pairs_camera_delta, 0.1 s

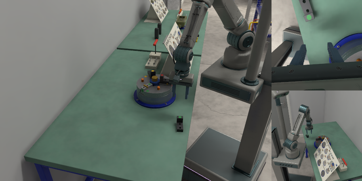R 223 24 1236, 4 83 55, -94 -16 31, 52. Base. Camera 1679, -4 -84 -55

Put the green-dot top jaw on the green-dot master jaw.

position x=-4 y=+48 z=-21 rotation rx=-0.8 ry=-6.2 rz=-4.0 | base forward=+0 left=+0 turn_left=+0.0
